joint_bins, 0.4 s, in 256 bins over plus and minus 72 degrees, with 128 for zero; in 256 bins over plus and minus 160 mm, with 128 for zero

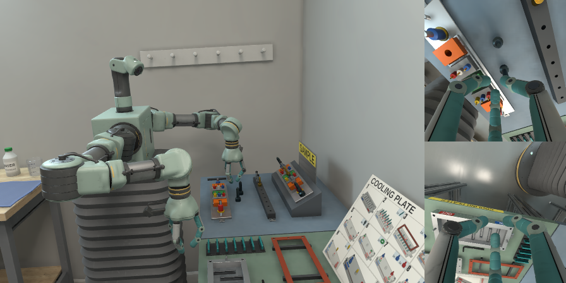R joints 72 101 -76 132 -122 103 108, 259 -463 985, 0 0 -100, 31 95 0, 30, tips 0 -22 147, 20 12 147, -20 12 147. L joints 81 33 -85 112 -134 114 41, 445 122 950, -1 0 -100, 100 0 -1, 20, tips 0 18 146, 15 -9 146, -16 -9 147. Torso joints 400. Base. Camera 347 -1332 1502, 1 97 -25, 100 -2 -6

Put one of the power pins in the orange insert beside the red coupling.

128 128 128 128 128 128 128 53 128 128 128 128 128 128 128 128 128 132 134 125 101 134 121 99 35 128 128 128 128 128 128 128 128 128 128 128 128 128
